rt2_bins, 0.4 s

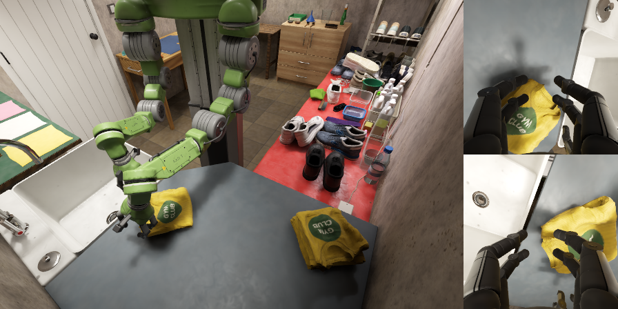R 473 -104 947, 3 7 -100, -15 99 6, 41, tips 19 -29 147, 18 29 147, -18 29 147, -18 -29 147. L 611 -17 955, 7 -37 -93, -15 -92 35, 41, tips 18 29 147, 18 -29 146, -18 -29 147, -18 29 147. Base. Camera 863 424 1621, -68 -24 -69, -29 95 -5

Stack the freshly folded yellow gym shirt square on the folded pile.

0 117 142 124 140 128 69 162 128 127 128 128 129 128 128 130 128 128 127 128 118 144 123 135 131 84 162 128 130 128 128 127 128 128 126 128 128 129 128 128 128 128
